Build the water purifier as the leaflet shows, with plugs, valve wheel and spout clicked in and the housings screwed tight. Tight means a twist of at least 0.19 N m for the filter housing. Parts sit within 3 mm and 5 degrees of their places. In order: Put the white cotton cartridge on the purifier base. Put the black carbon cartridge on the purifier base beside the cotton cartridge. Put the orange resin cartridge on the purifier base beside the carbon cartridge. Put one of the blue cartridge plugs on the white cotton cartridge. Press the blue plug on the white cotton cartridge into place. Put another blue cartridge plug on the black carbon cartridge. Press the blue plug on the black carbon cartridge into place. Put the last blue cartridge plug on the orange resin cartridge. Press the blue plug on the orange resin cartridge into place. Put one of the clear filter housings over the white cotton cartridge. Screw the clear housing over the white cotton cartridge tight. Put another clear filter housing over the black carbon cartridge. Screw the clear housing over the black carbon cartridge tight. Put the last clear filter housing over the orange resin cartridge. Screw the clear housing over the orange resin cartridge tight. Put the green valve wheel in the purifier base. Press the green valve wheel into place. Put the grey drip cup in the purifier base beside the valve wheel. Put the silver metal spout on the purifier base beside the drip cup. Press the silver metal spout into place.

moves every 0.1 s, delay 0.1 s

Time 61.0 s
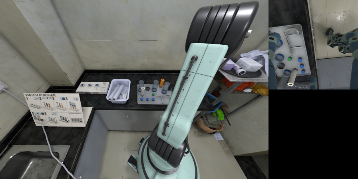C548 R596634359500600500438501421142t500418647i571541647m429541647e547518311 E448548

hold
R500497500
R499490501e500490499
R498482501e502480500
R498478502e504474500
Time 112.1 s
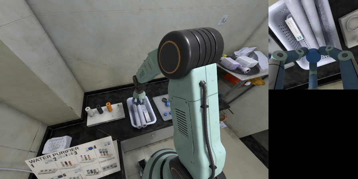C548 R506654355501600503425499566025t500480645i518510646m482510645e528526301 E484548

R440500497500493501500
R440500497500493501500
R440501497500492501500
R439501497500492501500
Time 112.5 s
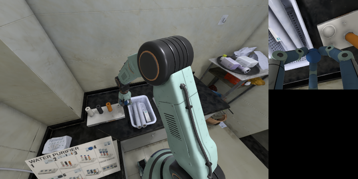C548 R480654354500600503418499557025t500480645i518510646m482510645e516531301 E484548

R440500497500492501500
R439500497500492501500
R440500497500492501500
R439500497500492501500
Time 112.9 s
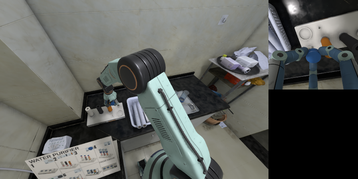C548 R456654353500600503412499547025t500480645i518510646m482510645e502539302 E484548

R441500497500493500500
R440501497500492500500
R440501497500492501500
R443500497501493501500m527484482
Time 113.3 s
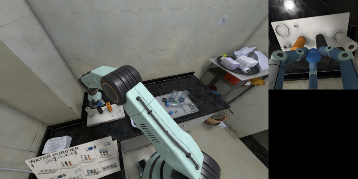C548 R430654352500600502407499537025t500480645i518510646m482510645e488554302 E484548

R449500498501494501500
R461500498500495501500
R474500499500497501500
R487499500
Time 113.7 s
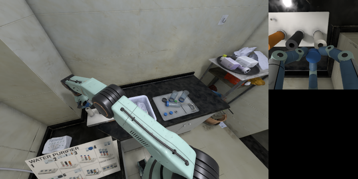C548 R405654350500600502403500526025t500480645i518510646m482510645e475575301 E484548

R496499501501499501500
R499499501
R500500500500500501500
R500500500
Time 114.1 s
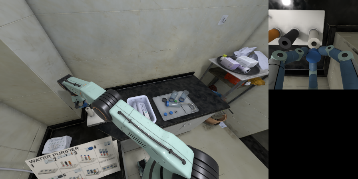C548 R401654350499600503403499525025t500480645i518510646m482510645e473580301 E484548

hold
R500502500
R500509499
R500516499
